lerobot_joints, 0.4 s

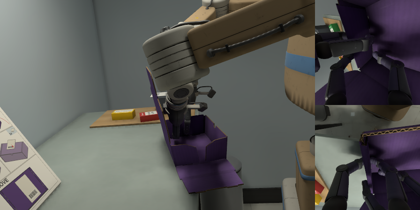R joints 99 5 -112 89 -65 -1 69, 419 -86 24, 13 4 -99, -27 96 1, 2, tips 0 -8 144, 0 11 145. L joints 77 16 -94 92 -37 -18 80, 447 -49 43, 29 -62 -73, -20 71 -68, 39, tips 0 21 146, 0 -34 149. Torso joints 442. Base. Camera 175 809 344, 34 -91 -24, -94 -32 -11
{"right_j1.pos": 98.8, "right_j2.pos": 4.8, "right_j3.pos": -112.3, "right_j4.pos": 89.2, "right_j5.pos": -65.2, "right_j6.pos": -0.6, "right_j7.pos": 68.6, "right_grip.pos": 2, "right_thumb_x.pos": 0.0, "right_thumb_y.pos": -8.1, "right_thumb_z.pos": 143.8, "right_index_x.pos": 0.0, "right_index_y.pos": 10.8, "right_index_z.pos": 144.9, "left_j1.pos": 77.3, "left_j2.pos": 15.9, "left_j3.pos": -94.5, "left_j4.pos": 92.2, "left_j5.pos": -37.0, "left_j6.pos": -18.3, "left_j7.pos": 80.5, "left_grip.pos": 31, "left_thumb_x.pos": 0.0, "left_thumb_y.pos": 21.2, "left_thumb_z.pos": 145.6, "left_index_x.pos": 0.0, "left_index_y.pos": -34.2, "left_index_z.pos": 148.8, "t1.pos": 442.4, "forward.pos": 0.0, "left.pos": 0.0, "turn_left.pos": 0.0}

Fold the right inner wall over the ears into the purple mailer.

{"right_j1.pos": 99.0, "right_j2.pos": 5.0, "right_j3.pos": -112.3, "right_j4.pos": 89.3, "right_j5.pos": -65.6, "right_j6.pos": -0.6, "right_j7.pos": 68.9, "right_grip.pos": 0, "right_thumb_x.pos": 0.0, "right_thumb_y.pos": 18.9, "right_thumb_z.pos": 125.8, "right_index_x.pos": 0.0, "right_index_y.pos": -29.8, "right_index_z.pos": 115.9, "left_j1.pos": 77.2, "left_j2.pos": 16.1, "left_j3.pos": -94.7, "left_j4.pos": 92.3, "left_j5.pos": -37.5, "left_j6.pos": -18.4, "left_j7.pos": 80.5, "left_grip.pos": 13, "left_thumb_x.pos": 0.0, "left_thumb_y.pos": 21.2, "left_thumb_z.pos": 146.0, "left_index_x.pos": 0.0, "left_index_y.pos": -2.2, "left_index_z.pos": 140.3, "t1.pos": 442.3, "forward.pos": 0.0, "left.pos": 0.1, "turn_left.pos": 0.0}
